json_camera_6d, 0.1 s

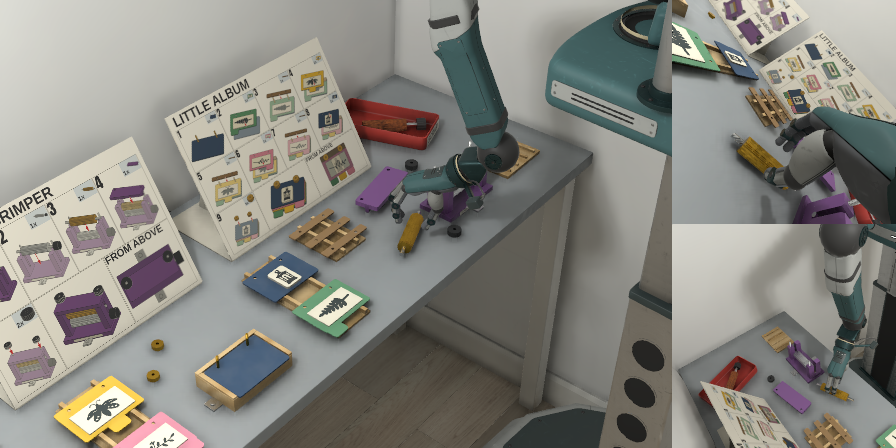R 150 -10 2044, -16 72 67, -93 -33 14, 37, tips 16 21 125, 24 72 126, 7 73 125. Base. Camera 1280, -1 -80 -61
{"arm": {"position": [0.150, -0.010, 2.044], "rotation": [-0.321, 0.607, -0.727, -0.934, -0.329, 0.137], "gripper": 0.037, "thumb": [0.016, 0.021, 0.125], "index": [0.024, 0.072, 0.126], "middle": [0.007, 0.073, 0.125]}, "base": [0.000, 0.000, 0.000]}

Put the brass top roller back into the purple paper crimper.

{"arm": {"position": [0.150, 0.006, 2.055], "rotation": [-0.323, 0.609, -0.725, -0.934, -0.330, 0.139], "gripper": 0.036, "thumb": [0.015, 0.021, 0.125], "index": [0.024, 0.072, 0.126], "middle": [0.006, 0.073, 0.125]}, "base": [0.000, 0.000, 0.000]}
